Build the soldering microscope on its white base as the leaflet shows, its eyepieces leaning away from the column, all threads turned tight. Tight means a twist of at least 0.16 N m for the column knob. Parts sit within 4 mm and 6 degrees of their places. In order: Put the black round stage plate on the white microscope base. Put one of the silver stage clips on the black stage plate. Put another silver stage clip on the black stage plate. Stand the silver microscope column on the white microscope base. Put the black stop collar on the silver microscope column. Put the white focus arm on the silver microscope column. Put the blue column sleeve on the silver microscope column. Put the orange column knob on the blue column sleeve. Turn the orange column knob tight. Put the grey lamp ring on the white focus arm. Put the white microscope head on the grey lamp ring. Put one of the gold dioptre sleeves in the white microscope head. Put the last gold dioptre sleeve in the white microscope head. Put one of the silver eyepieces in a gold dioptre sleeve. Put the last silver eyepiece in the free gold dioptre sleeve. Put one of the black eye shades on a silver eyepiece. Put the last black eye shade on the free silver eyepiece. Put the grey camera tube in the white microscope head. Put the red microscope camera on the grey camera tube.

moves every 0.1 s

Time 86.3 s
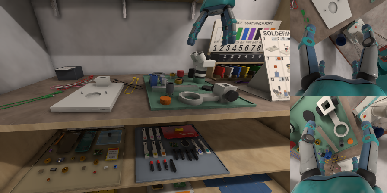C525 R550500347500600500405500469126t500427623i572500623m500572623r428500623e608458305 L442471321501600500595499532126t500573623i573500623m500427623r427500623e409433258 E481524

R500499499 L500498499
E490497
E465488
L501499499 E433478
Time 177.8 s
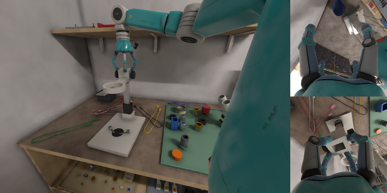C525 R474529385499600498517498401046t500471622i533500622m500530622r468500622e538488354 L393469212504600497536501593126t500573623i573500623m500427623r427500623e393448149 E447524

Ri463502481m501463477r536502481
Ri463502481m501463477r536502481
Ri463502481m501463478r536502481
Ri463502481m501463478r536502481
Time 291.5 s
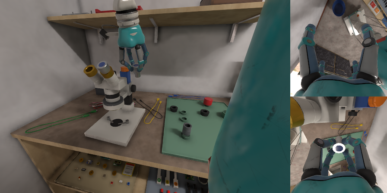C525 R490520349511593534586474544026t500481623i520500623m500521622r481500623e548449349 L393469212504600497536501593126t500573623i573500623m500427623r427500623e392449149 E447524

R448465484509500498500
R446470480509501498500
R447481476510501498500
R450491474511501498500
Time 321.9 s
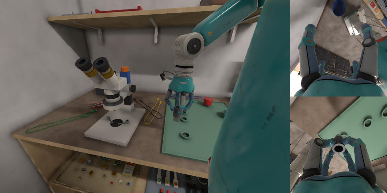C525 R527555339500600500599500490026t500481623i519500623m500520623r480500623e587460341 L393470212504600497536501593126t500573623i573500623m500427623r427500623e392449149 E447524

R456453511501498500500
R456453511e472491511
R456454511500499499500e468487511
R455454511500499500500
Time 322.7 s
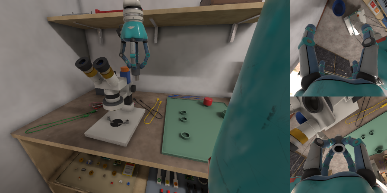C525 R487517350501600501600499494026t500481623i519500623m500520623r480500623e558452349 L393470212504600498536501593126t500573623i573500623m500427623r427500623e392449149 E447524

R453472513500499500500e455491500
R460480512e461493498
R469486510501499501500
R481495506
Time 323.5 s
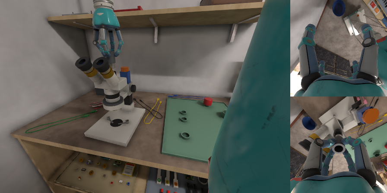C525 R466509356500600502600500496026t500481623i519500623m500520623r480500623e538450349 L393470212504600497536501593126t500573623i573500623m500427623r427500623e392449149 E447524

hold
hold
R500500499500500499500
R499502499501500499500
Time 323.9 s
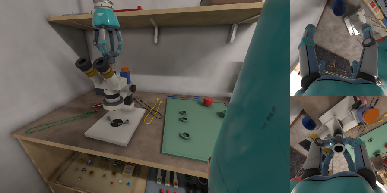C525 R466510356501600502600499496026t500481623i519500623m500520623r480500623e538450349 L393470212504600497536501593126t500573623i573500623m500427623r427500623e392449149 E447524

R498503499501500499500
R498504499
R499504499500500499500
R501503499
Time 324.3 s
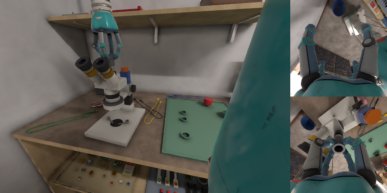C525 R465512356502600502600498496026t500481623i519500623m500520623r480500623e536451349 L393470212504600497536501593126t500573623i573500623m500427623r427500623e392449149 E447524

R501503500
R501504500
R501504500
R501504499
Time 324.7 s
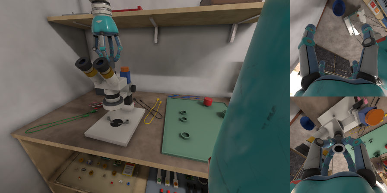C525 R465514356503600502600498496026t500481623i519500623m500520623r480500623e536452349 L393470212504600497536501593126t500573623i573500623m500427623r427500623e392449149 E447524

R501503499
R501503499
R501504500
R501504500
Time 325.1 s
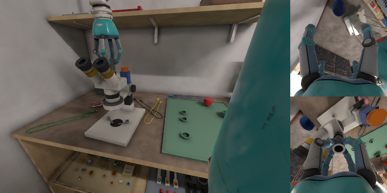C525 R465517356503600503600497496026t500481623i519500623m500520623r480500623e535453350 L393470212504600498536501593126t500573623i573500623m500427623r427500623e392449149 E447524

R500503499
R500503499
hold
hold
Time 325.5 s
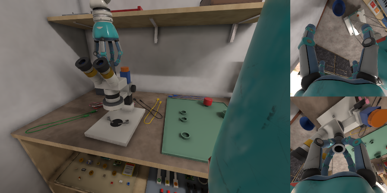C525 R465518356502600503600498496026t500481623i519500622m500520623r480500622e535453350 L393470212504600498536501593126t500573623i573500623m500427623r427500623e392449149 E447524

hold
R501501500t500506497i491500496m500489495r510500496
Rt500499500i499500500m500499500r501500500
Rt500499500i501500500m500501500r499500500
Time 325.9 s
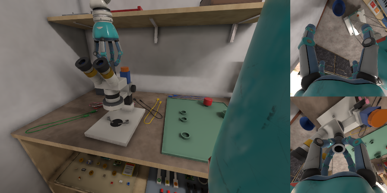C525 R465518356502600503600498496027t500480623i520500623m500521623r479500623e535453350 L393470212504600498536501593126t500573623i573500623m500427623r427500623e392449149 E447524

Rt500498500i502500500m500503500r497500500
Rt500497500i503500500m500504500r497500500
Rt500495500i505500500m500505500r495500500
R501498499
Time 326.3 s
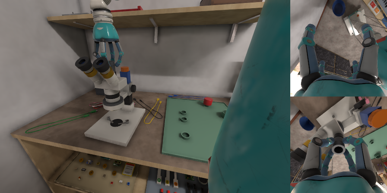C525 R465519356503600502600497496033t500477623i522500623m500524623r477500623e535453350 L393470212504600497536501593126t500573623i573500623m500427623r427500623e392449149 E447524

Rt500497500m500502500r498500500
Ri502500500r499500500
hold
R501494500
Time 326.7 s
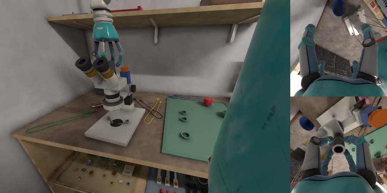C525 R465518356503600502600497496040t500474623i526500623m500527623r474500623e535453350 L393470212504600497536501593126t500573623i573500623m500427623r427500623e392449149 E447524

R501486499
R501482499
R500483499
R501488499
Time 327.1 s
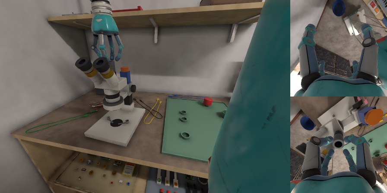C525 R465513356502600502600498496040t500474623i526500623m500527623r473500623e536451349 L393470212504600498536501593126t500573623i573500623m500427623r427500623e392449149 E447524

hold
hold
hold
hold
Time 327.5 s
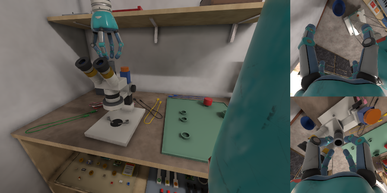C525 R465511356503600502600498496040t500474623i526500623m500527623r473500623e536451349 L393470212504600497536501593126t500573623i573500623m500427623r427500623e392449149 E447524

R500499499e500509503
Re501519506
R501499500e501522507
Re500521506
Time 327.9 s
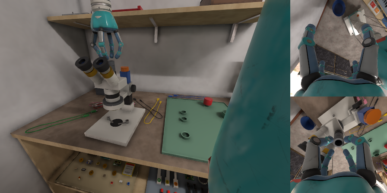C525 R465511356503600502600498496040t500474623i526500623m500527623r473500623e536457351 L393469212504600498536501593126t500573623i573500623m500427623r427500623e392449149 E447524

Re500521505
Re499521504
Re498523504
R500498500e497522503
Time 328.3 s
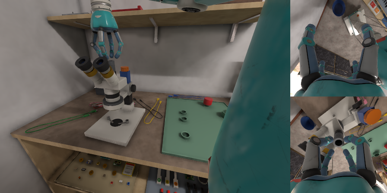C525 R465511356503600502600497496040t500474623i526500623m500527623r473500623e536466353 L393469212504600498536501593126t500573623i573500623m500427623r427500623e392449149 E447524

Re495522502
Re496525502
Re497520501
hold
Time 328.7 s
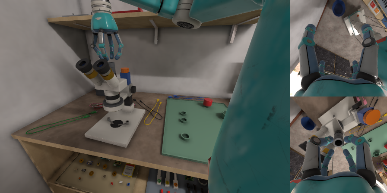C525 R465512356503600502600498496040t500474623i526500623m500527623r473500623e534476354 L393471212504600498536501593126t500573623i573500623m500427623r427500623e392448148 E447524

hold
hold
hold
R513492499t500494500i505500500m500505500r495500500e512491501
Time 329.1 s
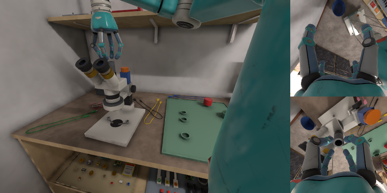C525 R465511356503600502600497496040t500473623i527500623m500527623r473500623e534476354 L393470212504600498536501593126t500573623i573500623m500427623r427500623e392449149 E447524

R526487499t500490500i510500500m500510500r490500500 Le501500500
R543489500500499501500
R555494499
R561506499t500498500
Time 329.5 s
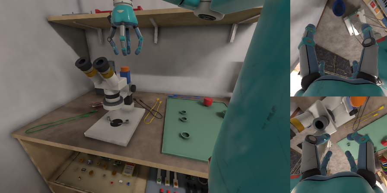C525 R485508356501600503600499497059t500464623i536500623m500536623r464500623e551471354 L393469212504600498536501593126t500573623i573500623m500427623r427500623e392448149 E447524

R561513499
R559520499
R558524498499499500500
R557527498
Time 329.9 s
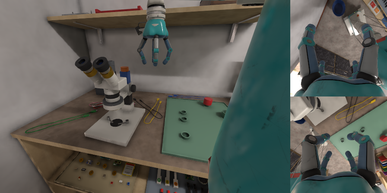C525 R510518355501600502600499498060t500463623i536500623m500536623r464500623e578464347 L393469212504600497536501593126t500573623i573500623m500427623r427500623e392448149 E447524

R556529498
R555530498
R554529499
R554529499499499500500
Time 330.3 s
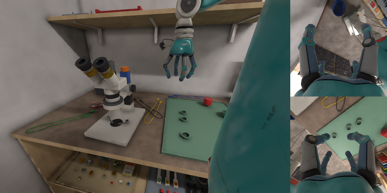C525 R534531355502600502600498498060t500463623i536500623m500537623r464500623e594450331 L393469212504600497536501593126t500573623i573500623m500427623r427500623e392448149 E447524

R555529499
R555530500
R555530499500500501500
R555529499
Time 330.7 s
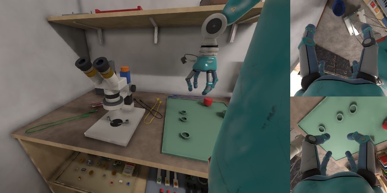C525 R558545354501600501600499499060t500463623i536500623m500537623r463500623e597440322 L393469212504600497536501593126t500573623i573500623m500427623r427500623e392448149 E447524

R555529500e504499494
R555530501
R554530504500499500500
R553529511
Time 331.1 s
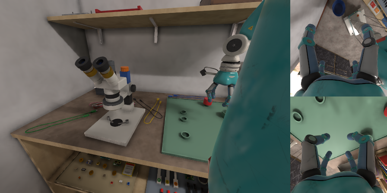C525 R579556355501600501600499500060t500463623i536500623m500537623r463500623e599441321 L393469212504600498536501593126t500573623i573500623m500427623r427500623e392448149 E447524

R550528520
R542524531500499500500
R534519541
R522513551
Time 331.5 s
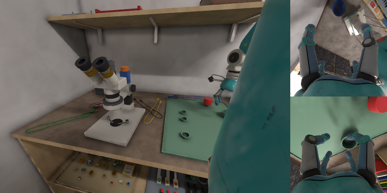C525 R599568370500600500600500500060t500463623i536500623m500537623r463500623e599452329 L393469212504600498536501593126t500573623i573500623m500427623r427500623e392448149 E447524

R512508558500499500500
R504504558
R499500553
R496498544501499500500
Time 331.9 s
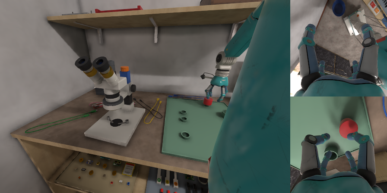C525 R600570391500600499600500501060t500463623i536500623m500537623r463500623e592466339 L393469212504600498536501593126t500573623i573500623m500427623r427500623e392448149 E447524

R496499533
R498504521
R500508511
R501506504
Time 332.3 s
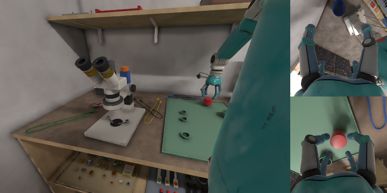C525 R599572402500600500600500502060t500463623i536500623m500537623r463500623e587475344 L393469212504600498536501593126t500573623i573500623m500427623r427500623e392448149 E447524

hold
hold
hold
R500506500500500499500
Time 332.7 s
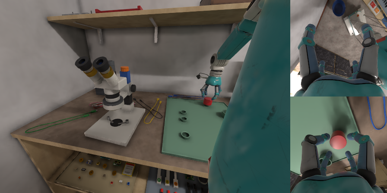C525 R599572402500600500600500502060t500463623i536500623m500537623r463500623e587476344 L393469212504600498536501593126t500573623i573500623m500427623r427500623e392448149 E447524

R500513499
R500514499
R500510499t500504500i496500500m500495500r504500500
R500506499i495500500r505500500
